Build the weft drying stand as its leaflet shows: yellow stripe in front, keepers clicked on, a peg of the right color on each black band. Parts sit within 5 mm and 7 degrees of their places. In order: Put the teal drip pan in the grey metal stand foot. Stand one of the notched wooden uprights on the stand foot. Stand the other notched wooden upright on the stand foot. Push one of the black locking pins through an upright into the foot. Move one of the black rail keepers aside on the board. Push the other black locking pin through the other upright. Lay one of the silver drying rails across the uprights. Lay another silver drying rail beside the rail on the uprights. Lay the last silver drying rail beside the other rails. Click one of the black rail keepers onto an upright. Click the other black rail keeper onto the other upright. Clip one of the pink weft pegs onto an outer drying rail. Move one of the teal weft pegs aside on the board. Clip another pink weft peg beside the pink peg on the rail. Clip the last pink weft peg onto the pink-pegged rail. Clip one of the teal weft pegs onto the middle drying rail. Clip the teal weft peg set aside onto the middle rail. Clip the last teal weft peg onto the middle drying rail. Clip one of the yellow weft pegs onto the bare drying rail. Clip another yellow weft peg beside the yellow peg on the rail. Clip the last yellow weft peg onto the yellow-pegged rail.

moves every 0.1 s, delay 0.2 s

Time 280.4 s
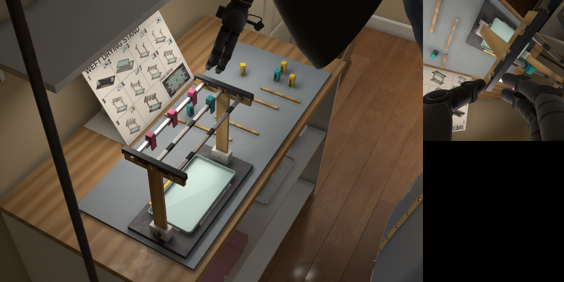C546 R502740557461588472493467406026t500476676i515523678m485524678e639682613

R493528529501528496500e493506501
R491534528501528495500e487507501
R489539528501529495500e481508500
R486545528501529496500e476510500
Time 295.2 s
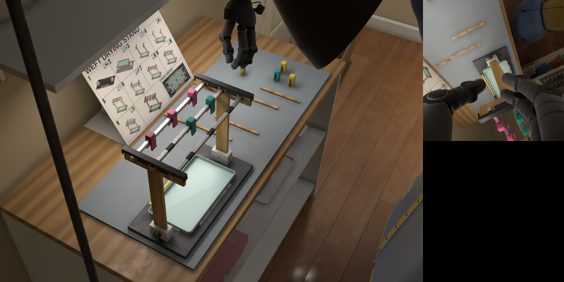C546 R518747569490595469553479418026t500475677i515523678m485523678e636663602

R529529551502500501500
R528531551502500501500
R527533550e524524513
R527535549501501501500e522523511
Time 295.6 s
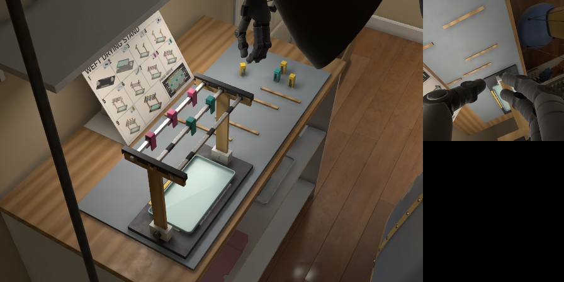C546 R531759591488595470553480418026t500475677i515523678m485523678e650673609

R527536547e521524510
R527538547e517525510
R525538545502500500500e513527510
R524538544e511533511
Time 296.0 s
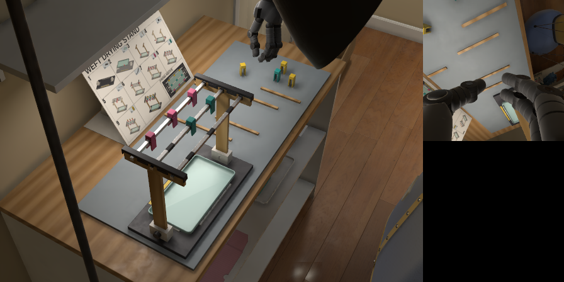C546 R543777615487594470553481417026t500475677i515523678m485523678e662686615

R525539544
R525540543501499499500
R523540540501499498500
R520540535501499497500
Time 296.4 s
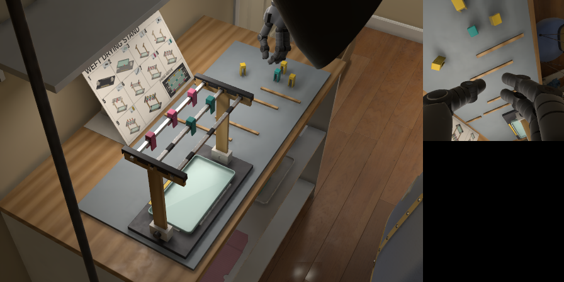C546 R553792632487595470553482417026t500475677i515523678m485523678e667696619

R514534524501499497500
R508526512501499498500e488513504
R503513504501499499500e492510503
Re495506502
